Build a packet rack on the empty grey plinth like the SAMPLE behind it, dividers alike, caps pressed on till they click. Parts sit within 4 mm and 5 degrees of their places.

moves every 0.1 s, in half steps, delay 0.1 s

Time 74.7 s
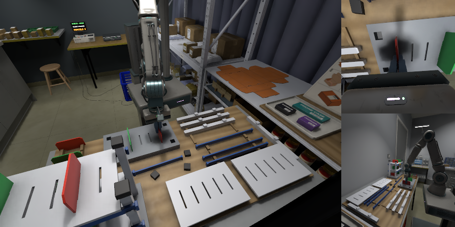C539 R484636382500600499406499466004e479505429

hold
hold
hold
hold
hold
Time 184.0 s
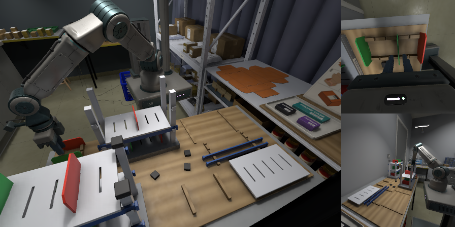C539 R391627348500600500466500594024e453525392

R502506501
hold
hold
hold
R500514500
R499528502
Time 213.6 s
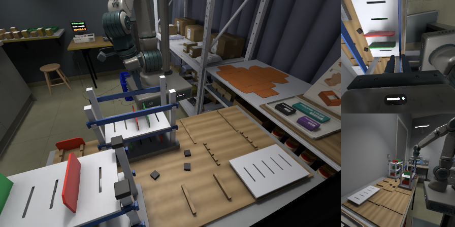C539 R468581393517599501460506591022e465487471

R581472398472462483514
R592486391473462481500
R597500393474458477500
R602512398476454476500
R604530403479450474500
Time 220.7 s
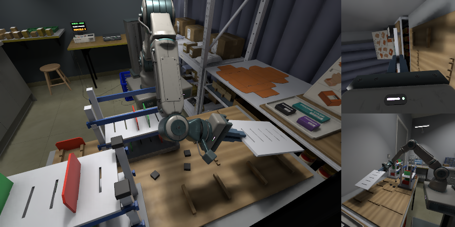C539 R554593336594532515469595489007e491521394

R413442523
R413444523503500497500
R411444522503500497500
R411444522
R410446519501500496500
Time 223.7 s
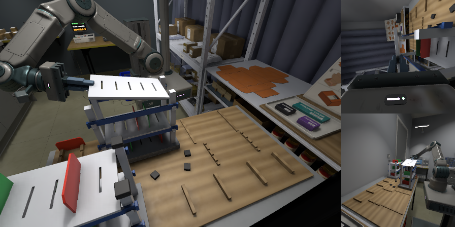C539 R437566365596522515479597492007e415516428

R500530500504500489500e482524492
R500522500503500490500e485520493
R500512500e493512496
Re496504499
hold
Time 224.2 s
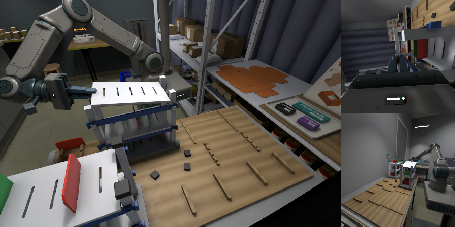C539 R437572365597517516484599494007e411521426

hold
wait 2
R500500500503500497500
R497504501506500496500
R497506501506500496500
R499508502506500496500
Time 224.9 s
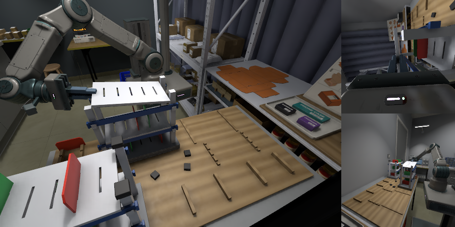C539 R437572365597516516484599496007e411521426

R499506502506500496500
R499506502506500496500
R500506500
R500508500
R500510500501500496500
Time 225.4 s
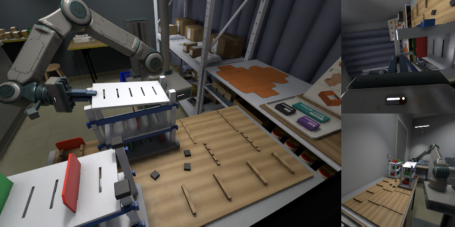C539 R436575365598514516486599499007e409523425

R500510500502500494500
R500508500
R500504500502500494500
R501504498
R501504498502500494500
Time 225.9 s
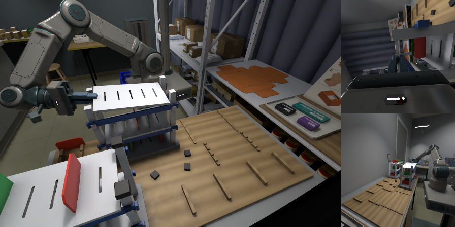C539 R436577365598512517488599500007e408525424

R501506498
R500506500500500494500
R499506502498500493500
R499506502498500493500
R499506502498500493500
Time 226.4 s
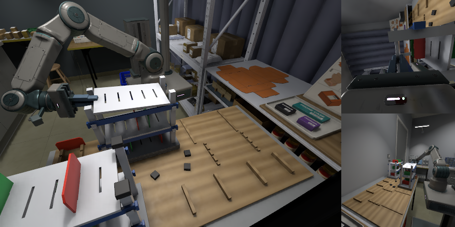C539 R436579365598510517490600499007e407527423

R502506501497500495500
R502508501498500493500
R500508500500500494500
R500508500502500492500
R500508500
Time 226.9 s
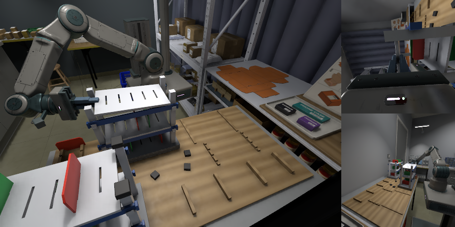C539 R436581365598506516494600497007e405530423

R500508500502500494500
R499508502502500494500
R500508500502500492500
R500508500
R500508500502500494500
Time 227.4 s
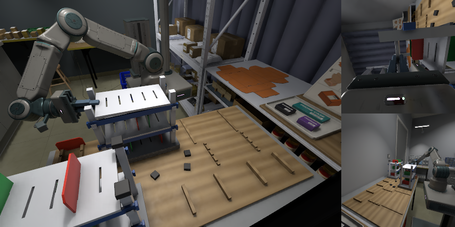C539 R436584365599502517498600499007e404532422

R500506500502500494500
R502508501502500494500
R500506500502500494500
R499504502
hold
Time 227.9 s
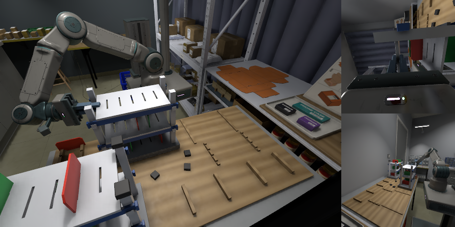C539 R436586365599499517501600500007e403535421

hold
R500500500
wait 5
R500500500500500500514
hold
hold
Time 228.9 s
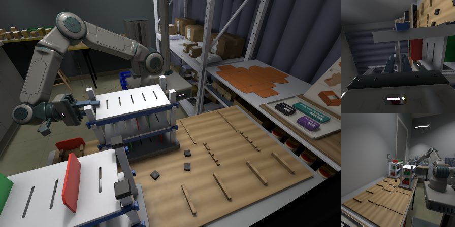C539 R436586365599500516500600500021e403534421

hold
hold
hold
R482500496e486516506
R464502493e475528511
R452504491498506506500e479522514
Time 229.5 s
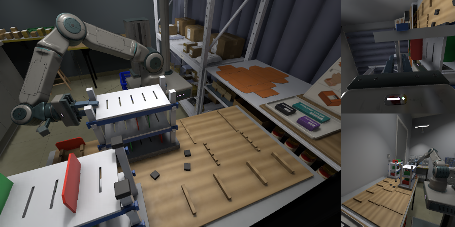C539 R433586364599499517500600500021e401537422

R454506487500514515500e491500514
R457512478503524530500e505476516
R453522464508532540503
R453532451516540549500
R457536444523544552500
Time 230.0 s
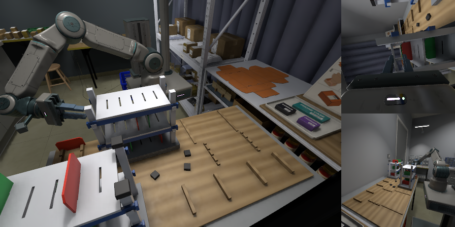C539 R421590357597525496475597508024e402532425

R463540440527544553500
R463544438529544553500
R465546438529544553500
R466546441529544553500
R468548442531544554500
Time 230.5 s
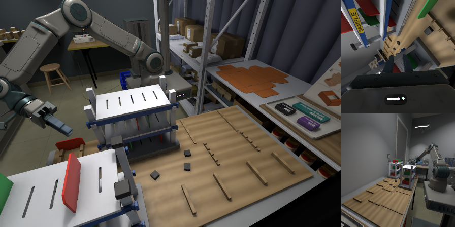C539 R412601342569568475446571544024e414521421

R469550440531544554500
R471556438533544555500
R472560436534544553500
R476570431535544549500
R480578431534544544500
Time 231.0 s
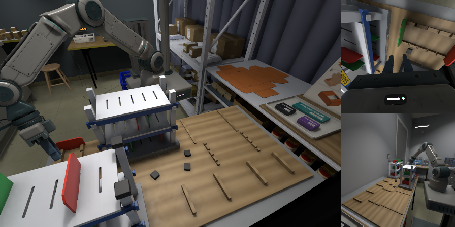C539 R404613328527594478446533577024e428519409

R485576447535540536500
R493566468531534527500
R495548488522522516500
R499534497512512508500
hold
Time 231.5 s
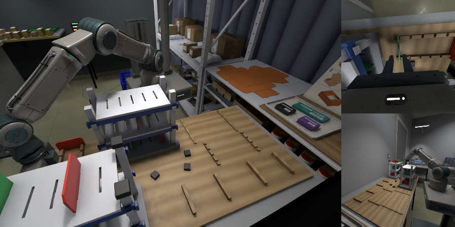C539 R402628318500600498466501594024e442534389

R501508503
hold
hold
hold
R499512502
R499528502
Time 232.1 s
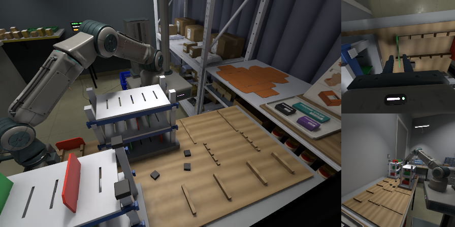C539 R402629318499600499467500594024e443536388

R499546502
R500550500
R501544503
R500528500498500499500
R499514502
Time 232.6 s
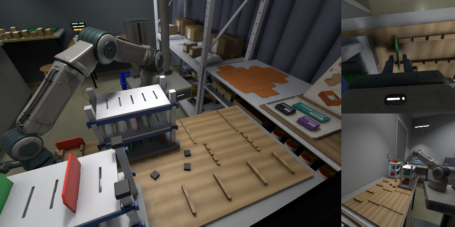C539 R402640319499600499467500594024e442540386

hold
hold
hold
R502500501500500500475
hold
hold
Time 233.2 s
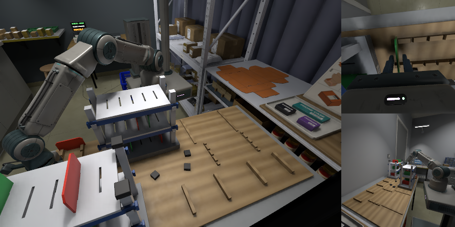C539 R402641319500600499467501594003e441541386

hold
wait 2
R500480500
R500458500
R503428503500510500500
R508408509501522498500
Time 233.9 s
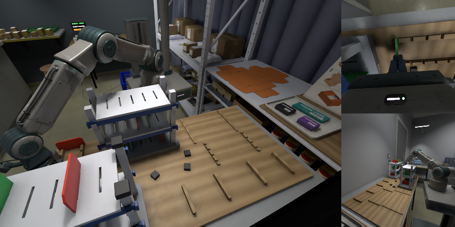C539 R402637319500600499467501594003e442539386

R515386518497534497500
R522376528495542496500
R529372541493546496500
R532376546494546494500e534410570
R535378549494548494500e537414575
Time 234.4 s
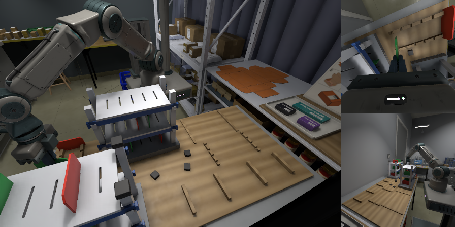C539 R406610324501600495496505600003e449521396

R536380551496550494500e541422576
R541384555497554495500
R548388560499556491500
R553392565502562488500
R558398569505566483500
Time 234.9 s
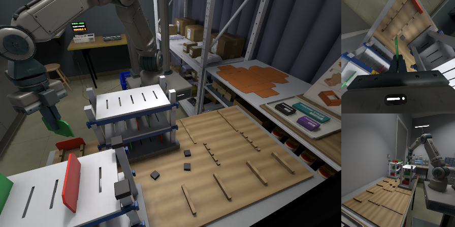C539 R416580338503599489540509591003e459501416

R567414574507568483500
R573436580507564485500
R576476583509556490500
R573512580512546495500
R556544562511540499500
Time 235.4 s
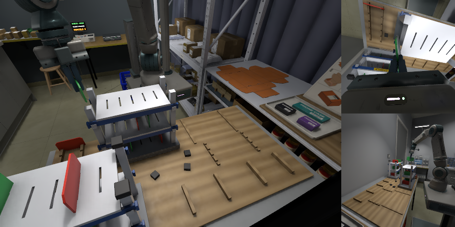C539 R434563360510599490585497553003e469489443

R538558544508538501500
R520552523504526499500
R508538509503512499500
R500520500
hold
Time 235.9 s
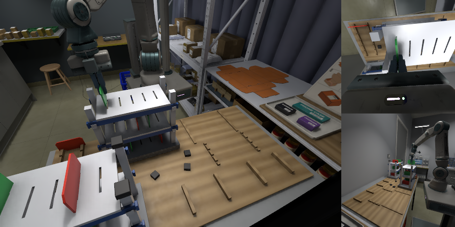C539 R442574367509599493594494533003e470488447

hold
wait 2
R500502500
R500504500499500502500
R500506500
R500506500
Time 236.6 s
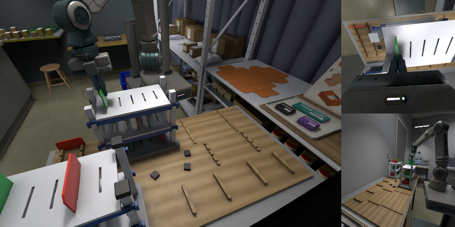C539 R441575367508599493594494533003e470488447

R500506500
R498508499
R498506499
R496504499
R492504498
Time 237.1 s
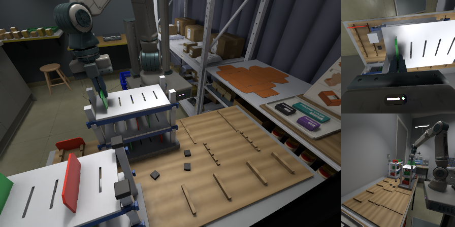C539 R441576367508599493594495533003e470488446

R490504497
hold
R499500502
R503500505501500503500
R503502503503500505500
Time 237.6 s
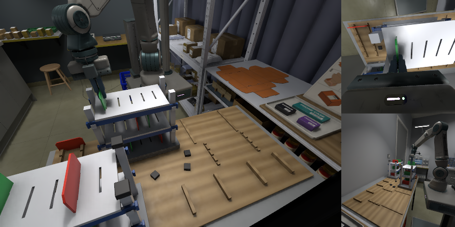C539 R440577367508599493594495533003e470488445

R504502501504500508500
R504504499506500508500
R504506499508498509500
R505506497508498507500
R505506497505500504500
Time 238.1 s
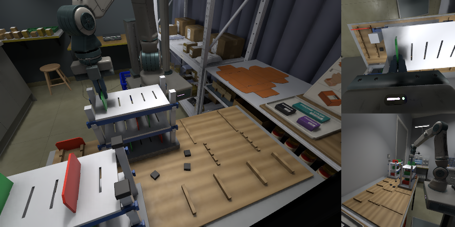C539 R441578367502600497594499533003e471488445

R503506499
hold
hold
R502502501
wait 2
R500502500500500500521
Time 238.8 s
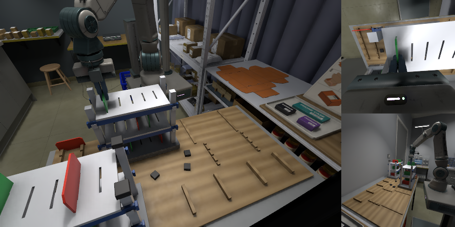C539 R441579367500600499594500533003e471489443

hold
hold
hold
hold
hold
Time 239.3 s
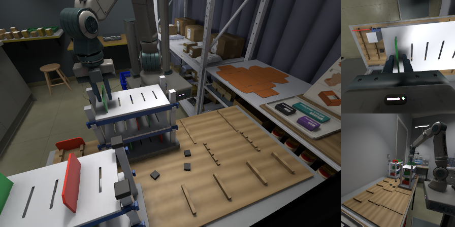C539 R441579367500600499594500533024e471489443

hold
R500496500
R500482500
R500464500
R498444499500494500500
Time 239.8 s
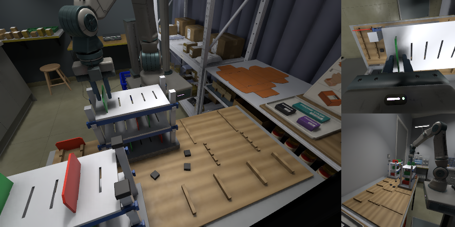C539 R441577367500600499594500533024e471489444

R494432498502488501500
R475440498503478499500
R451462497504466499500
R418496495506458502500
R397524492506452502500
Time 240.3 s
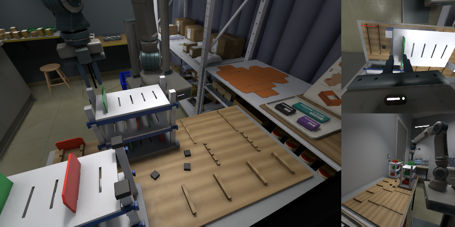C539 R435564367500600501586500550024e470488445

R390552496503444503500
R393572499498438506500
R404586505494434506500
R412596505492434506500
R420602506493432502500
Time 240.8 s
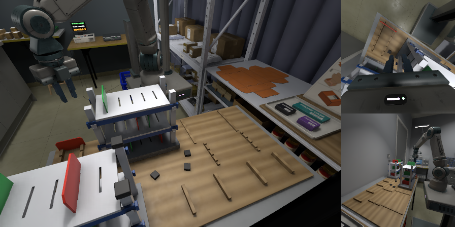C539 R409580366495600500551502586024e464493432

R424606507494434500500
R429608507499434497500e430536457
R435612506503436497500
R442614504505440497500
R453612504505446497500
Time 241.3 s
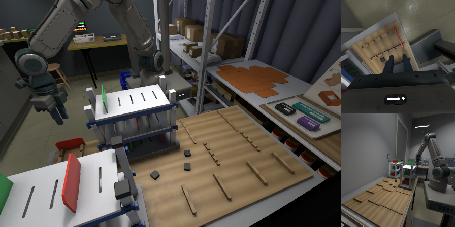C539 R391607367498600497497503600024e448501421

R467600504504456499500
R480584504503466499500
R491560501500480500500
R497538501
R500516500499498502500
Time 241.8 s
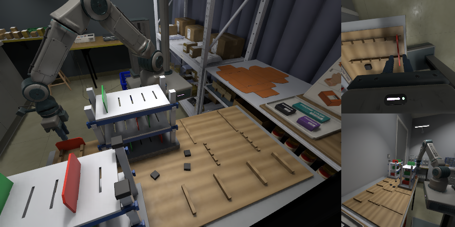C539 R384628368500600499468501595024e435512412

hold
R500500500
hold
hold
R500512500501500498500
R499528502
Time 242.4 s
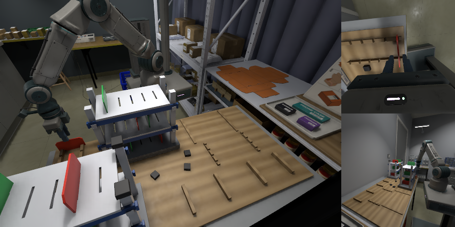C539 R384630368499600499467500594024e435513411

R497546501501498498500
R499550502
R500542500
R500528500
R500514500
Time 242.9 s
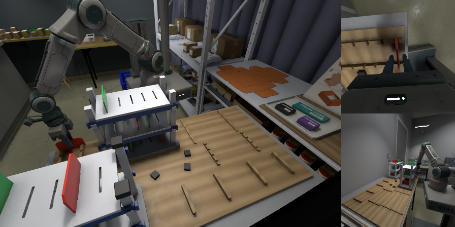C539 R384640368500600500466500594024e431519407

R500504500
hold
R500500500500500500476
R500500500
hold
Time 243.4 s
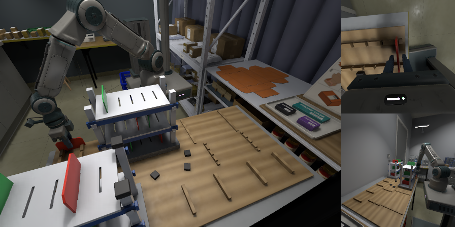C539 R384641368500600500466500594007e430520407

hold
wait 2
R500480500
R502458501
R506428502500492500500
R511406504502482501500
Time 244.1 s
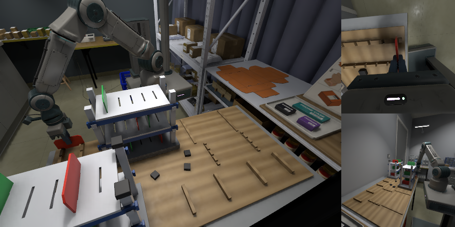C539 R384636368500600500466500594003e432517408

R521384507503474503500
R534374511504470506500
R543372516506470506500
R547374517506470506500
R551376518506470508500
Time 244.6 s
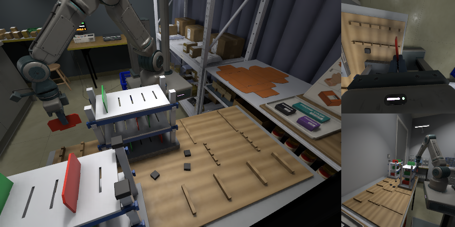C539 R392606371496600502445496584003e444503420

R555376520506468508500
R563380518506464508500
R568384518506460506500
R579392517507456504500
R587400515507450504500
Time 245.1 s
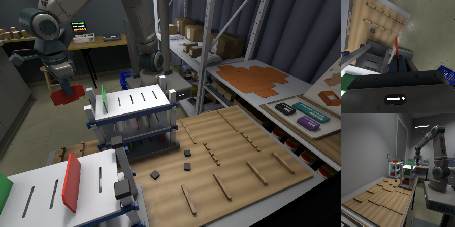C539 R407576376488599504423488563003e460491439

R601414511508442502500
R612428511509438499500
R623450508508438496500
R631472504508442494500
R636496502507450492500
